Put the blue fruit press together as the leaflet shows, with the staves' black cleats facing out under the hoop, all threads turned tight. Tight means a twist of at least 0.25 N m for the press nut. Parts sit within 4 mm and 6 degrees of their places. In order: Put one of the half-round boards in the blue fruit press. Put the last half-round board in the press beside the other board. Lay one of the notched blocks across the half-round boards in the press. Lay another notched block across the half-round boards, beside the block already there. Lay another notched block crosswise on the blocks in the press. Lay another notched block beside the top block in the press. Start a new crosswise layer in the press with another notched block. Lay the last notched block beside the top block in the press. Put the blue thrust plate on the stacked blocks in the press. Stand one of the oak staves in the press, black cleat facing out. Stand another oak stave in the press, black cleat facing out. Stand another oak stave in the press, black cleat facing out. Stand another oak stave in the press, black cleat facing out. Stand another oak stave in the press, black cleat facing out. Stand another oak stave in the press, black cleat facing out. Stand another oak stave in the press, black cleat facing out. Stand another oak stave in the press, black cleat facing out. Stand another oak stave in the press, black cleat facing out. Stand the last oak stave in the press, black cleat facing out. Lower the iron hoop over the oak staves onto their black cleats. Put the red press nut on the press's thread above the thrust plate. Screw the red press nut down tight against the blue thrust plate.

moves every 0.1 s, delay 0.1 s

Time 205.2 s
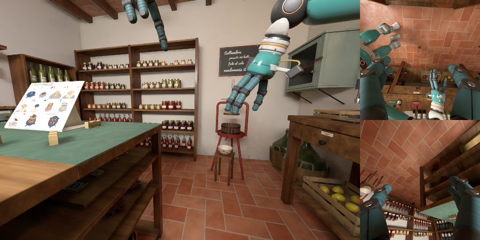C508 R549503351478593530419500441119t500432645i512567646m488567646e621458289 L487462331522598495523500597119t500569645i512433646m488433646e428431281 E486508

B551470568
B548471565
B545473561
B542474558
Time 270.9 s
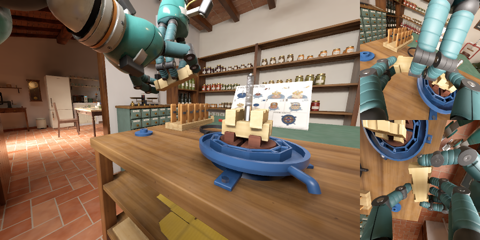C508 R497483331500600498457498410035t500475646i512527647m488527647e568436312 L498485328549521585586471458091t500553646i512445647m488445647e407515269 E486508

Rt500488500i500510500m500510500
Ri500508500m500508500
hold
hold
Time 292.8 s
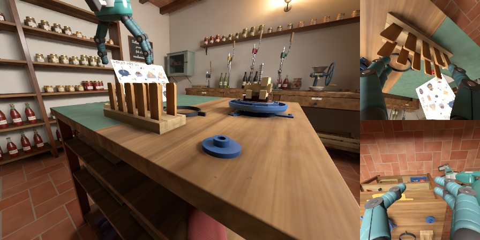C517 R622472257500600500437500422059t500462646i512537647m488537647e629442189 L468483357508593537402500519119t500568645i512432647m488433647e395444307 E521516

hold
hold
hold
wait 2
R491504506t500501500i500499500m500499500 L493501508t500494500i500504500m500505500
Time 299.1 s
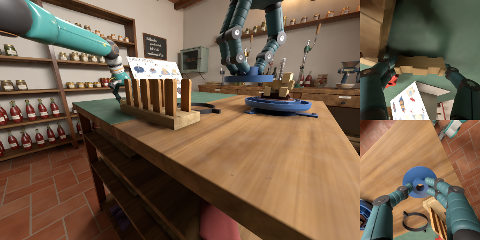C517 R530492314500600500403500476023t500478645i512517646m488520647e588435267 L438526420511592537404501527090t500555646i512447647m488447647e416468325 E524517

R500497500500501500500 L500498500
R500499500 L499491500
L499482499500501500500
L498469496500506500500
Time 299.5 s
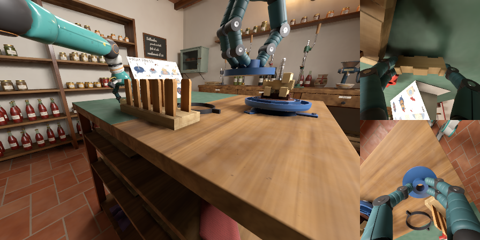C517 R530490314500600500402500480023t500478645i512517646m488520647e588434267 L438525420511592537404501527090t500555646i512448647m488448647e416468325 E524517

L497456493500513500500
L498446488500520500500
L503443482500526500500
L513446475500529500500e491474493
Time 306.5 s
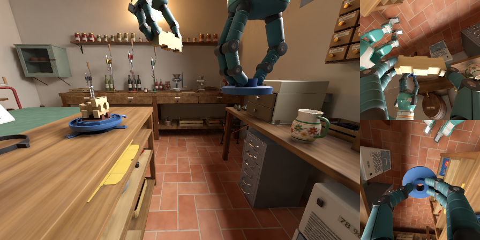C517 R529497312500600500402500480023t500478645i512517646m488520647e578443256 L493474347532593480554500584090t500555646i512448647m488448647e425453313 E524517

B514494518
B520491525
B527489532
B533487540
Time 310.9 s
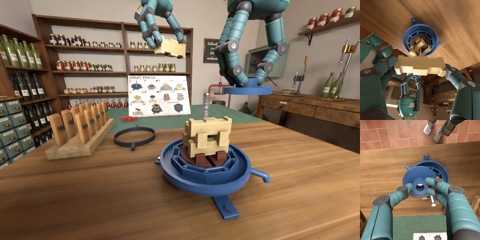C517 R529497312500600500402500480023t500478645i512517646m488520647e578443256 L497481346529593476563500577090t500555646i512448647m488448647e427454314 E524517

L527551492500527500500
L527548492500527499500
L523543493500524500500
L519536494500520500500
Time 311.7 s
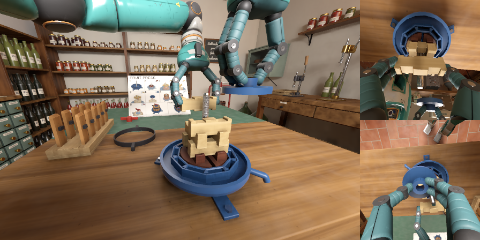C517 R529497312500600500402500480023t500478645i512517646m488520647e578442256 L514514341509593464597500524090t500555646i512448647m488448647e450469315 E524517

hold
hold
hold
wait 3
L502504493500501501500
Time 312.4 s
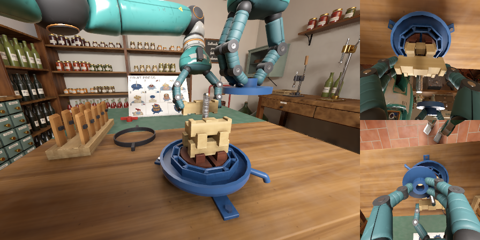C517 R529497312500600500402500480023t500478645i512517646m488520647e578443256 L515515341509593464598499521090t500555646i512448647m488448647e451470315 E524517

L503508487501501502500
L502509490
L500508497500500500500
L500509500
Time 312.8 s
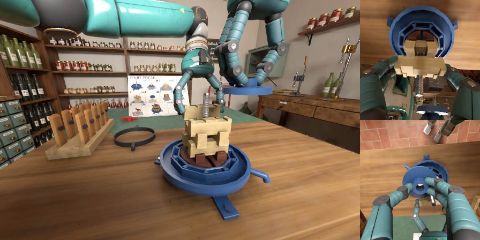C517 R529497312500600500402500480023t500478645i512517646m488520647e578443256 L515518337507593464598501521090t500555646i512448647m488448647e450472316 E524517

L500510500
L500509500
L500506500
L500504500
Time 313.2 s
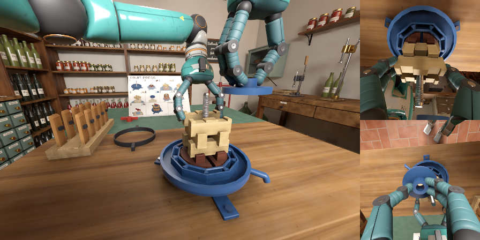C517 R529497312500600500402500480023t500478645i512517646m488520647e578443256 L515522337507593464598501520090t500555646i512448647m488448647e450474316 E524517

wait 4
Lt500487500i500509500m500509500
Lt500501500i500500501m500500501
Lt500502500i500499500m500499500
Lt500503500i500498500m500498500
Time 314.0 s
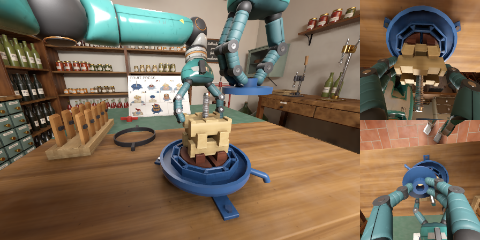C517 R529497312500600500402500480023t500478645i512517646m488520647e578443256 L515523337507593464598501520093t500556645i512446647m488446647e449474316 E524517

L500499500t500503500i500497500m500497500
Lt500507500i500492500m500492500
Lt500511500i500487500m500487500
hold
Lt500505500
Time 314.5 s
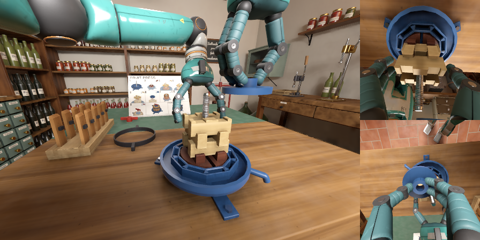C517 R529497312500600500402500480023t500478645i512517646m488520647e578443256 L515523337507593464598501520116t500568646i512434647m488434647e450474316 E524517

Lm500498500
hold
hold
hold
hold
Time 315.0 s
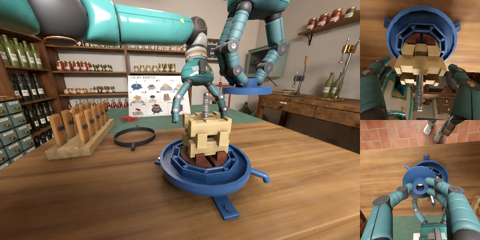C517 R529497312500600500402500480023t500478645i512517646m488520647e578443256 L515523337507593464598501520120t500569646i512432647m488432647e450474316 E524517

hold
L500498499
L500493500
L499485500
R498497503 L492480503502492501500
R494495508 L480479508506480502500
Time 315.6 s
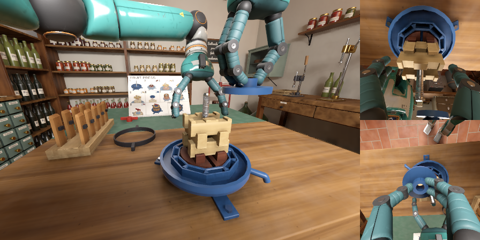C517 R529497312500600500402500480023t500478645i512517646m488520647e578443256 L515518337507593464598501522120t500569646i512432647m488432647e449472316 E524517

R486492518 L466482513510468505500
R479489528 L456488515515459509500
R476491532t500519493 L451495516516454513500
R478496529500499499500 L448500516513452514500
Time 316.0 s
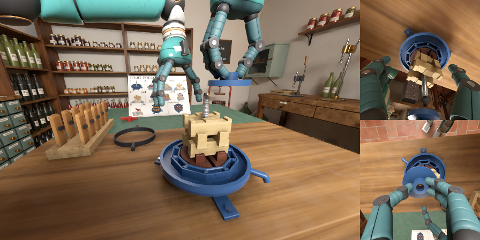C517 R522494321500600500402500480023t500478645i512517646m488520647e569443260 L500512344511599487574501568120t500569646i512432647m488432647e431466316 E524517

R484500523 L447502517507450512500
R489502516 L443503518503448507500
R494502508 L442503518500447503500
R498500503 L442503519500447501500
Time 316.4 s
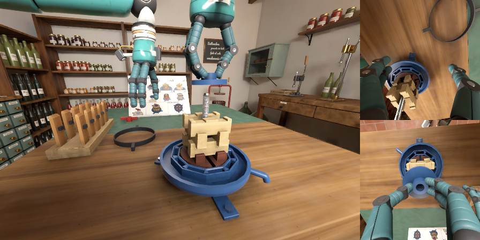C517 R515495330500600499402500479023t500478645i512517646m488519646e550446265 L475513352501600500507500600120t500569646i512432647m488432647e414462312 E524517

L442503519500447501500
L442503519500448500500
R500499500 L442504519501448500500
L442504518503448500500
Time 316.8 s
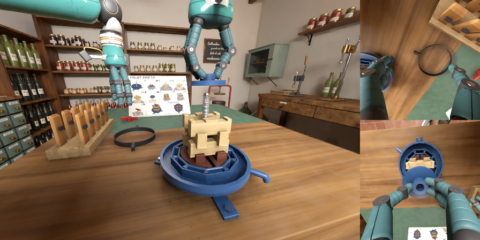C517 R515495331500600500402500479023t500478645i512517646m488519646e549447265 L450515361501600500433500574120t500569646i512432647m488432647e400461306 E524517

L445503517503450501500
L450503516502454502500
L458503514500461502500e496497497
L467503512499469502500
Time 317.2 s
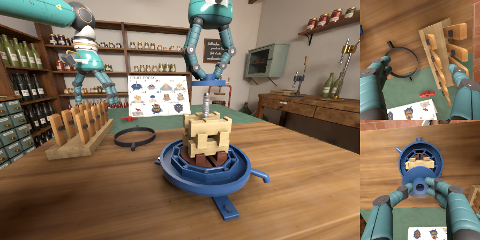C517 R515495331500600500402500479023t500478645i512517646m488519646e549447265 L427516369498600503401498511120t500569646i512432647m488432647e392461301 E524517

L475501509499477501500
L483501506499485501500
L490501503499491501500
L496500501499496500500
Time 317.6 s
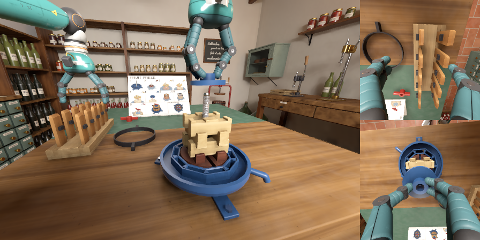C517 R515495331500600500402500479023t500478645i512517646m488519646e549447265 L417517372497600500402497480120t500569646i512432647m488432647e392460301 E524517

L499499500500499500500
hold
L500500500
hold
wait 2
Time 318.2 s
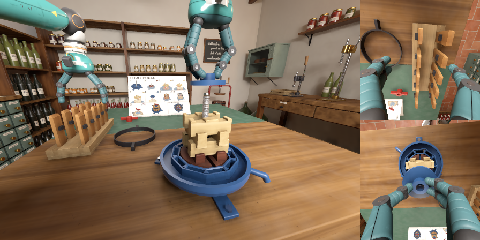C517 R515495331500600500402500479023t500478645i512517646m488519646e549447265 L416517372497600499403497478120t500569646i512432647m488432647e393461302 E524517

R501500499500500502500 Lt500490500i500508500m500508500
R502503498501500503500 L500501500t500487500i500511500m500512500
R502511498 L501502500i500511500m500511500
R500517499500500501500 L501502500t500493500i500511500m500511500
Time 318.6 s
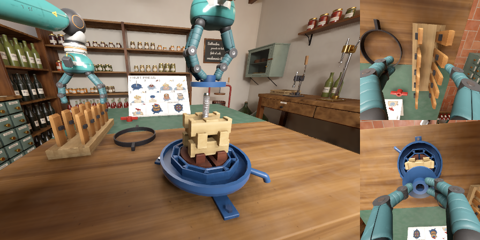C517 R516496330498600501402498479023t500478645i512517646m488519646e552447265 L416517372497600499403497478101t500559646i512441647m488441647e393461302 E524517

R499520500 Lt500496500i500511500m500511500
R499520500 L499501500t500496500i500511500m500511500
R500520499 Lt500495500i500511500m500511500
R501519500 Lt500493500i500511500m500512500
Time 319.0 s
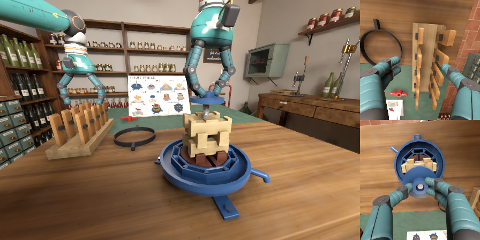C517 R515505330497600500402498479023t500478645i512517646m488519646e555451266 L416518372497600499402497478083t500553646i512453647m488453647e393461302 E524517

R501517500 L500500499t500492500i500512500m500512500
R500514500 L500501500t500491500i500512500m500512500
R500509500 L500501500t500491500i500512500m500512500
Lt500491500i500512500m500512500
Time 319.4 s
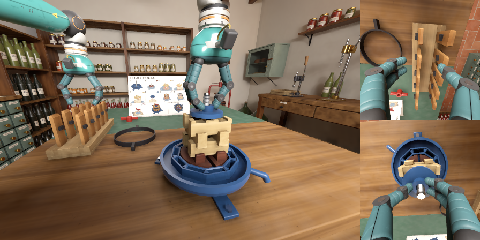C517 R516513330497600500402498479023t500478645i512517646m488519646e556455266 L416518372497600499403497478061t500544646i512466647m488467647e393461302 E524517

Lt500489500i500513500m500513500
Lt500488500i500512500m500511500
Lt500488500i500506500m500506500
Lt500487500i500504500m500504500
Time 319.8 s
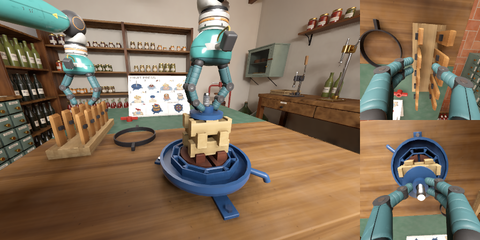C517 R515513330497600501402498479023t500478645i512517646m488519646e556455266 L416518372497600499403497478032t500530646i512481647m488481647e393461302 E524517

Lt500496499i500502499m500502499
Lt500494498i500506498m500506498
L500500500t500495500i500501500m500501500
L500503501t500494499i500504499m500504499
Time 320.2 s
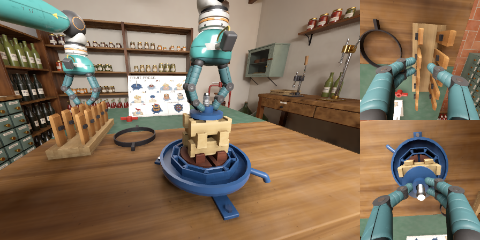C517 R515513330497600501402498479023t500478645i512517646m488519646e556455266 L416518372497600499403497478021t500523645i512484646m488485646e393461302 E524517

L501507502t500489497i500507498m500507498
L501514502500501499500t500499500i500499500m500498500
L500518501m500496501
L500516500500500500500
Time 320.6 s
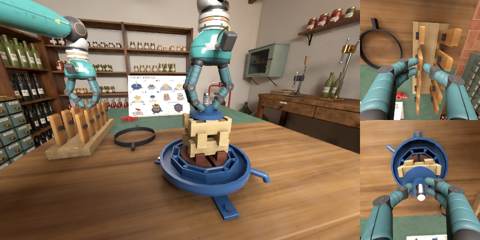C517 R515513330497600501402498479023t500478645i512517646m488519646e556455266 L416523373497600499402497479011t500515644i512487645m488487645e393463302 E524517

L500511500i500497501
hold
L500501500
hold
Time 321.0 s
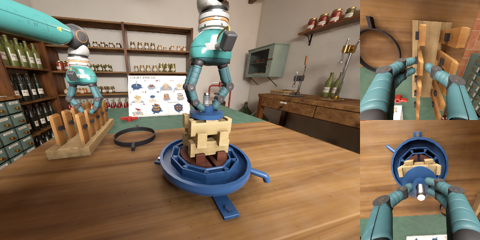C517 R515513330497600501402498479023t500478645i512517646m488519646e556455266 L416527373497600499402497479018t500518645i512483646m488483646e393464302 E524517

hold
R500500500t500510497i500492498m500490497 Lt500496500i500505500m500504500
Rt500499500i500499500m500499500 L500501500
Rt500498500i500501500m500501500 Li500505500m500505500
Rt500498500i500503500m500503500 Lt500496500i500505500m500505500
R500499500t500497500i500504500m500504500 Lt500496500i500505500m500505500
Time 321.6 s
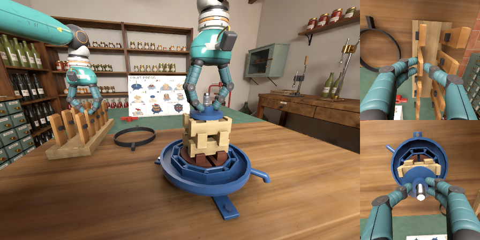C517 R515513330497600501402498479027t500476646i512518647m488521647e556455266 L416527373497600499402497479010t500515645i512488647m488487646e393465303 E524517

R500496500t500493500i500510500m500509500 Lt500501500i500505500m500505500
R500489500t500490500i500513500m500511500 Lt500498499i500502499m500502499
R501482499500498500500t500493500 L500499500t500491496i500506497m500505497
R504473492500487500500 L500492500t500485493i500509495m500508495
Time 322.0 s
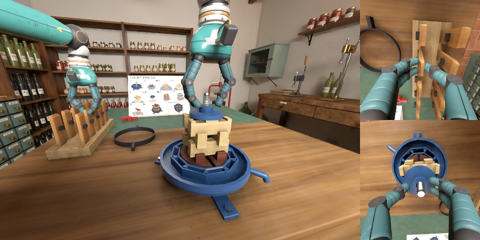C517 R515509330497600501402498479044t500468646i512529647m488530647e556454266 L416527373497600499402497479007t500515645i512491647m488490647e393465302 E524517

R511468485500474500500 L500484500t500485493i500510495m500509495
R528473480500462499500 L500478500t500486494m500510496
R546483478500454499500 L503477499500504500500
R558491480499452499500 L515480498500520500500
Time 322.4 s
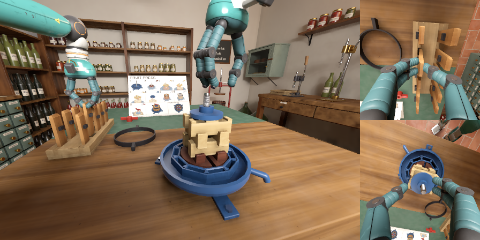C517 R524498323498600501421499438050t500466646i512533647m488533647e565447263 L416520373497600499402497479005t500512644i512491646m488490646e393463302 E524517

R563495482499452499500 L527484496500536499500i500511496
R565497482500451499500 L534490494500545499500
R565496481500450500500 L536495492500549499500
R564496481500451500500 L536497490499550499500
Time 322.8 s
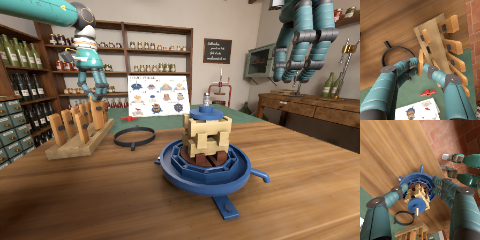C517 R552496315499600501483500402050t500466646i512533647m488533647e588447253 L428514371498600501406498534005t500512644i512490647m488490646e395460303 E524517

R563497482500453500500 L536497489499551499500
R558497484500456500500 L537497488499551499500
R551498486500460500500 L537497487499551499500e510498505
R541498489500468499500 L536498488499550499500e511498505
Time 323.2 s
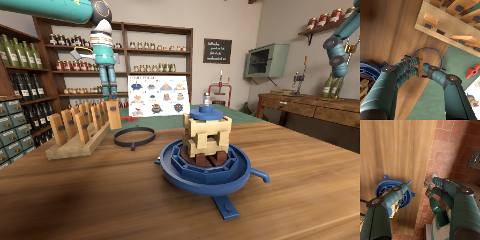C517 R578494308498600501549502413050t500466646i512533647m488533647e604450240 L444513366499600501456499590005t500512644i512490647m488490646e398461305 E524517

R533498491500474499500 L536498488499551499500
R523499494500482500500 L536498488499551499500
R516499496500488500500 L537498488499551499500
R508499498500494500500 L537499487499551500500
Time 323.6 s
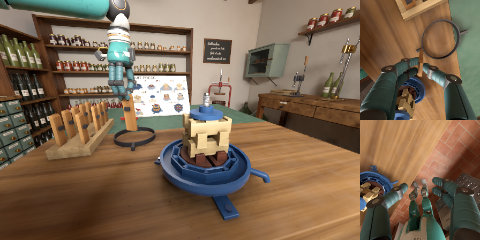C517 R591494304498600501575502434050t500466646i512533647m488533647e610451233 L460512360500600500530500595005t500512644i512490647m488490646e404461308 E524517

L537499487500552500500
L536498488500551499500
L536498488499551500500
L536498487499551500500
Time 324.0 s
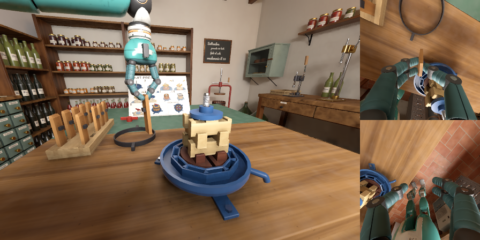C517 R592493304498600501577502437050t500466646i512533647m488533647e610451232 L478511353500600500593500538005t500512644i512490647m488490646e416463313 E524517

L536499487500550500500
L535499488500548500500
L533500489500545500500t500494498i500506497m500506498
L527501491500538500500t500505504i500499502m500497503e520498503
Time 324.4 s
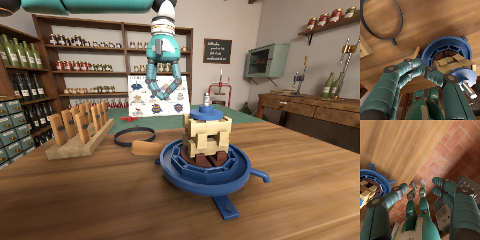C517 R592493304498600501577502437050t500466646i512533647m488533647e610451232 L494511348499600501594501467000t500504641i512497644m488496644e427463315 E524517

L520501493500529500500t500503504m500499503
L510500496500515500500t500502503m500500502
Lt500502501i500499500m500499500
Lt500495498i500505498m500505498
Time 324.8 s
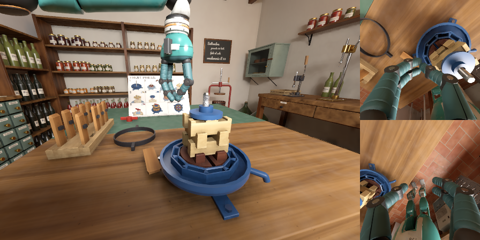C517 R592493304498600501577502437050t500466646i512533647m488533647e610451232 L499511346499600501582502443000t500507645i512495646m488495647e431463316 E524517

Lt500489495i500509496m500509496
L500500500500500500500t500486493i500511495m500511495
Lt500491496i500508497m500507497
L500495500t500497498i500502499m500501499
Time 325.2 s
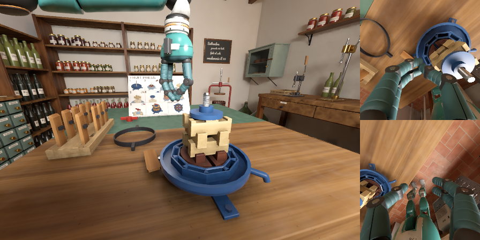C517 R592493304498600501577502437050t500466646i512533647m488533647e610451232 L499511346499600501582502443000t500504644i512498645m488498645e431463316 E524517

L500487500t500513502i500486502m500485502
L497483500500496500500t500525502i500476502m500476502
L491487501500490500500t500530501i500471501m500471501
L483506502500481499500t500525500i500474500m500475500
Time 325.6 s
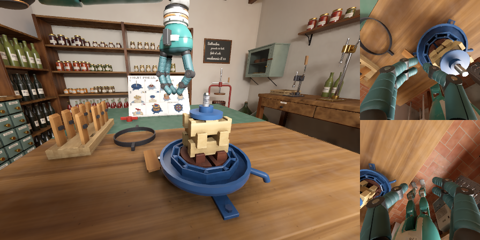C517 R592493304498600501577502437050t500466646i512533647m488533647e610451232 L497505346499600501586502449029t500525646i512479647m488478647e430460315 E524517

L476533503499473498500
L472550503499469498500
L472553503500468499500
L475550502500470499500
